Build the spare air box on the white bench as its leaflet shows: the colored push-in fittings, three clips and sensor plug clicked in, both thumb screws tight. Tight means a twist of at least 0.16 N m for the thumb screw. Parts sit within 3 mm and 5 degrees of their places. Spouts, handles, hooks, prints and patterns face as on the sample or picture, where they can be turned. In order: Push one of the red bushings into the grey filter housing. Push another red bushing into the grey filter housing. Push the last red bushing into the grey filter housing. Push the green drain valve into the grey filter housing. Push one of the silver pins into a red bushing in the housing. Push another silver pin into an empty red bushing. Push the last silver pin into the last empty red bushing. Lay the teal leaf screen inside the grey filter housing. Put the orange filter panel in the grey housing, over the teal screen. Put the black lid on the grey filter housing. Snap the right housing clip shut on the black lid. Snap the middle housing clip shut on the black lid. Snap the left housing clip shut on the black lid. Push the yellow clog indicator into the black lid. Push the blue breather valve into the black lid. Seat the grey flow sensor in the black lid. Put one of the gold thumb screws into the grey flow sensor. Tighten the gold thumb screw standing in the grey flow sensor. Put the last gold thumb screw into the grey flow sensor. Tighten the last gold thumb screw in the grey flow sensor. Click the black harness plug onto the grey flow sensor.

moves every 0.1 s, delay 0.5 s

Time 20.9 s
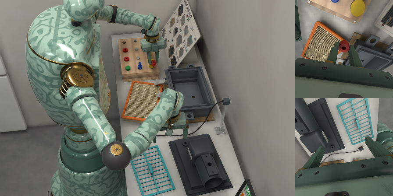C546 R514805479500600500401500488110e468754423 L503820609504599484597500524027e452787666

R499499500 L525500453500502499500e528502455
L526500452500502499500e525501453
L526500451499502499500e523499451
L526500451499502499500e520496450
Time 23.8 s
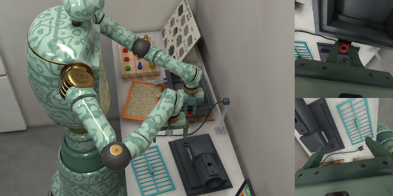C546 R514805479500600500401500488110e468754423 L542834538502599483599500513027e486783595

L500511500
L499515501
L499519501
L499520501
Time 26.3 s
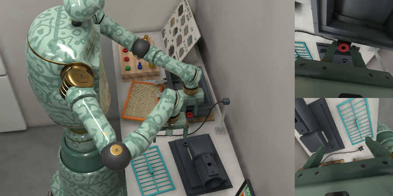C546 R514805479500600500401500488110e468754423 L542834538503598483599499513040e486783596

L493477511500500500506
L485480525501500501500
L477488538502500501500
L472493546
L470495548502500501500
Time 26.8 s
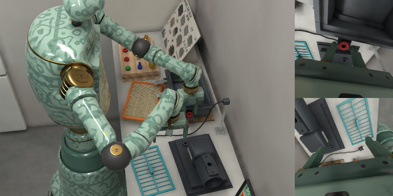C546 R514805479500600500401500488110e468754423 L541831538503598483599499513040e486783597

L470496548
L470496548503500501500
L470496548
L469496548502501502500e480497549
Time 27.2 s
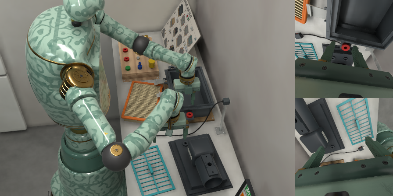C546 R514805479500600500401500488110e468754423 L533823553504599484599498513046e484789612

L468496550502501502500e476496548
L469496549502500501500e474493547
L470496549502500501500e471490545
L470496549503500502500e469488543
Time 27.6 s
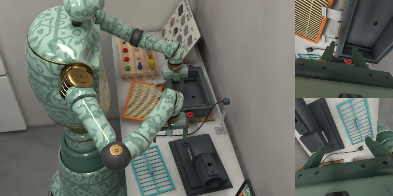C546 R514805479500600500401500488110e468754423 L523822570504599487599498513046e478790634

L469496549e465487541
L469497548502500501500e460486539
L470499548502500501500e456484536
L470501548502500501500e453482533
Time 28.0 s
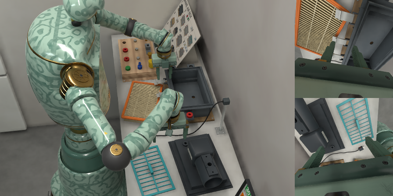C546 R514805479500600500401500488110e468754423 L510820590503599489599498513046e466788654

L470505549502500501500e450479530
L470508548502500501500
L470511548503500501500
L470512546
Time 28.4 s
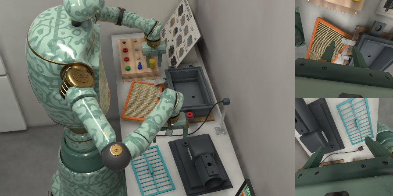C546 R514805479500600500401500488110e468754423 L498818610503600492599498513046e450783670

L472514545502500501500e470424522
L474516542502500501500e494401515
L474517541502501500500e511403503
L473516543502501500500e510427495
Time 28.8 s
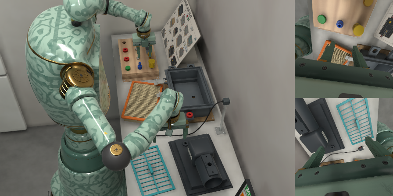C546 R514805479500600500401500488110e468754423 L486821630502600494599499513046e429771683

L472516545
L472517544501499500500
L480518533
L490518516501500500500
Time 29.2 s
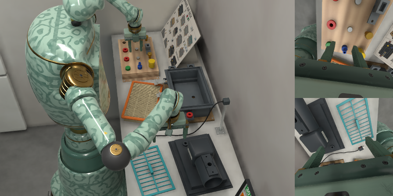C546 R514805479500600500401500488110e468754423 L475827649501600498599500512046e423736689

L496513505
hold
hold
hold
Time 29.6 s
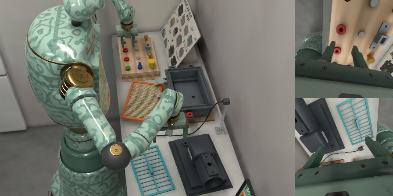C546 R514805479500600500401500488110e468754423 L463836668501600500599499512046e424723687

hold
hold
L500499499
hold
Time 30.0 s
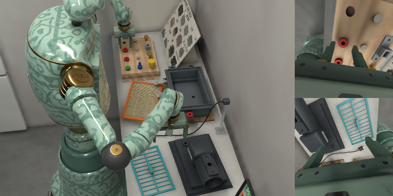C546 R514805479500600500401500488110e468754423 L462839670501600500599499512046e423725687

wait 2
L500503500
L500506500
L499510501500499500500
L498513501
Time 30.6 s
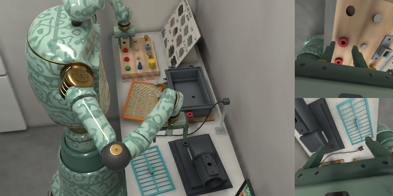C546 R514805479500600500401500488110e468754423 L462839670501600500599499512046e423725687

L498512501
L499508501
hold
hold
hold
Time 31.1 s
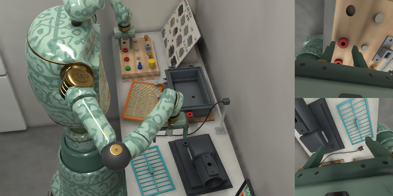C546 R514805479500600500401500488110e468754423 L462843670501600500599499513046e423730688

L499500500500500501460
L499500500500500501460
L500500500500500500463
hold
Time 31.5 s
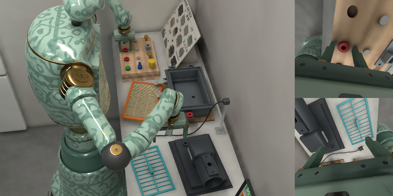C546 R514805479500600500401500488110e468754423 L462845670501600500599499513046e423732688

hold
hold
L500496500
L500492500
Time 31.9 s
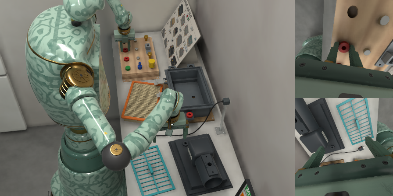C546 R514805479500600500401500488110e468754423 L462845670500600500599500513029e423732688

L500485500
L500479499
L504474497
L509473495
L519478489
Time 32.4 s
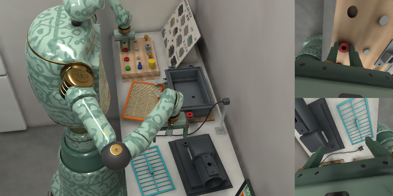C546 R514805479500600500401500488110e468754423 L462844670500600500599500513028e423730688

L528485483
R500500500 L535491478
L540495476
L536497479e482596504
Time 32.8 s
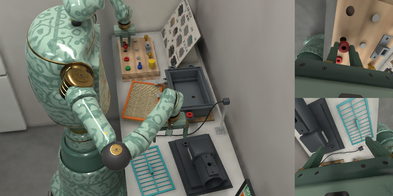C546 R514805479500600500401500488110e468754423 L463834669500600501599500513028e424721686

L529498484500499499500
L528497485e501582485
L530497483e519559483
L537497477e534547481
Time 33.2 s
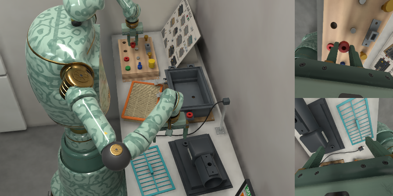C546 R514805479500600500401500488110e468754423 L479829659499600500599501513028e425734688

L544497473e546540477
L547496471e551531475
L546496471e550522474
L546496472e549516472
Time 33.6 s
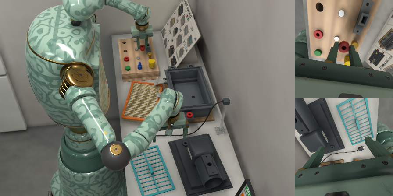C546 R514805479500600500401500488110e468754423 L491828652500600500599500513028e424768684

L546496472e547511470
L546496472e545507468
L546496473e543504466
L546496475e540501464
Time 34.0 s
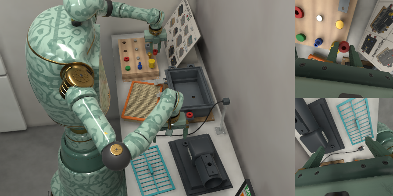C546 R514805479500600500401500488110e468754423 L508827641500600500599500513028e444782674

L546497480
L548498491
L544501500
L529508504
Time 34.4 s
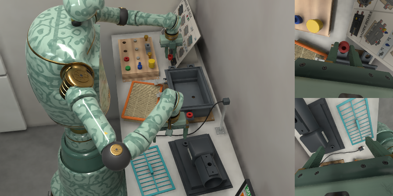C546 R514805479500600500401500488110e468754423 L527825629499600500599500513028e464785660

L513512504
L503509504
L499504502
hold
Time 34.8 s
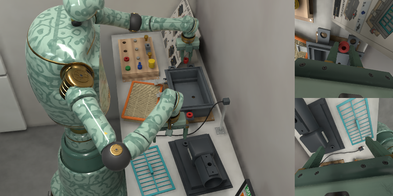C546 R514805479500600500401500488110e468754423 L549825624499600500599501513028e479782645

hold
hold
hold
L499500501
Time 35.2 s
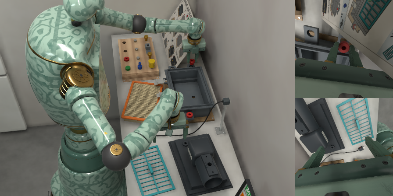C546 R514805479500600500401500488110e468754423 L550827625500600500599499513028e480782642

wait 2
L499503501
L499508501
L499512501
L500513500
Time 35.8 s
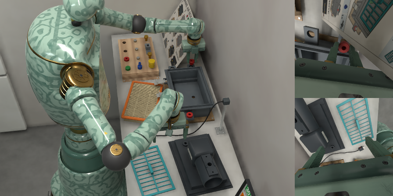C546 R514805479500600500401500488110e468754423 L550828625500600500599500513028e480782642

L500510500
L499508500
hold
hold
